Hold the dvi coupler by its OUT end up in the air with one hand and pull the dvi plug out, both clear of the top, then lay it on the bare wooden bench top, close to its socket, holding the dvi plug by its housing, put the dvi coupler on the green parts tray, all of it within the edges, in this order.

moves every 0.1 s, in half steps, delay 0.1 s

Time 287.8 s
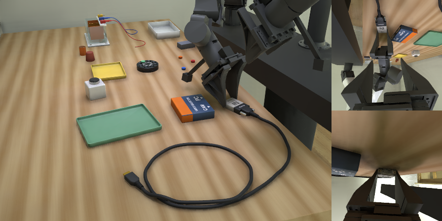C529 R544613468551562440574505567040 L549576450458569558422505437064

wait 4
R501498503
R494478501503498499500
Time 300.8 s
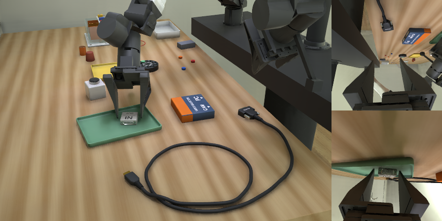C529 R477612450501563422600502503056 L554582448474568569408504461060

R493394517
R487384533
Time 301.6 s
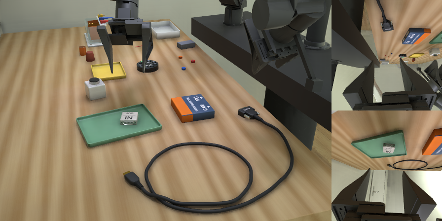C529 R476586464501563422600502503075 L554582448474568569408504461060

R502470521
hold
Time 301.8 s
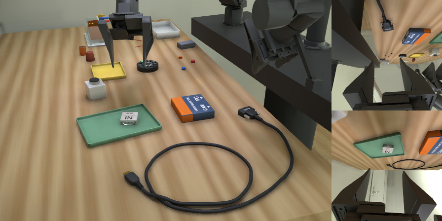C529 R476584468501563423600502503075 L554582448474568569408504461060

R501486506
hold
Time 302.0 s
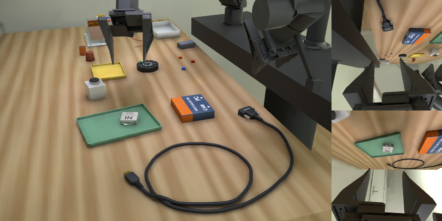C529 R476583468501563423600502503075 L554582448474568569408504461060

hold
hold
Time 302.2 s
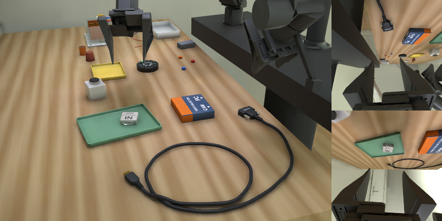C529 R476583468501563423600502503075 L554582448474568569408504461060

hold
hold
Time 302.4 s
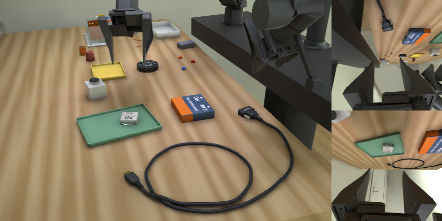C529 R476583468501563423600502503075 L554582448474568569408504461060

hold
hold
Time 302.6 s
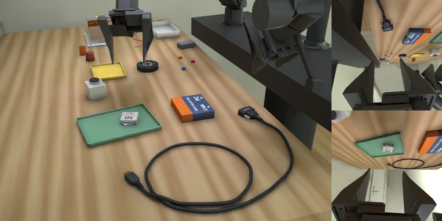C529 R476583468501563423600502503075 L554582448474568569408504461060

hold
hold
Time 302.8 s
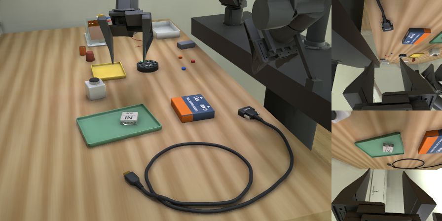C529 R476583468501563423600502503075 L554582448474568569408504461060

done
